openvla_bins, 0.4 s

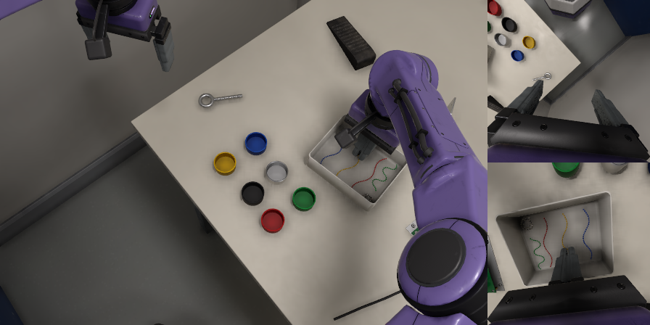R 213 -23 895, -6 45 89, -75 -61 25, 2. L -164 -167 753, 1 38 93, -96 -26 11, 94. Camera 841, -1 -38 -93

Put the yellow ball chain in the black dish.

119 127 96 132 132 126 16 128 128 128 128 128 128 255
